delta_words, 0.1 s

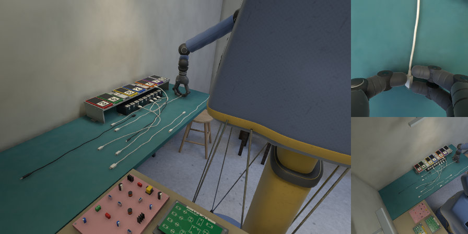R 79 620 1446, 0 100 0, -80 0 60, 6, tips 0 -16 159, 15 13 160, -15 13 160. Base. Camera 629, 3 49 87, 100 -5 0

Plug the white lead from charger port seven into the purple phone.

R left 2 down 2 away 2 tipaway 0 close 1t500501500m500499500 B500500500
